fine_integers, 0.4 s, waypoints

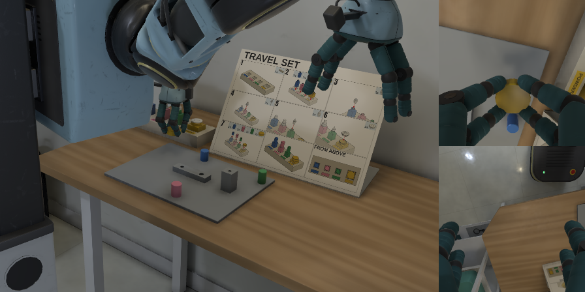R 259 -398 1137, 0 0 -100, 0 100 0, 112, tips 19 -66 131, 19 66 131, -19 66 131, -19 -66 131. L 439 218 839, -1 0 -100, 91 40 -1, 11, tips 20 14 128, 19 -14 129, -19 -14 130, -19 15 130. Base. Camera -348 -750 1350, 64 65 -41, 73 -68 6
25950,-39750,113732,6,-31396,-22,11170,1855,-6585,13116,1857,6569,13121,-1857,6569,13122,-1857,-6569,13122,43940,21769,83882,-17135,-26297,73,1101,2041,1351,12817,1857,-1371,12942,-1857,-1372,12951,-1857,1547,12966,0,0,0

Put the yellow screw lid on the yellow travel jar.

25942,-39750,113733,5,-31402,-19,11170,1855,-6583,13117,1857,6567,13123,-1857,6567,13123,-1857,-6567,13123,49887,23770,85015,-5535,-30916,-50,0,1798,-788,11684,1857,2124,10641,-1857,2227,10548,-1857,-2094,10640,3,-3,-1
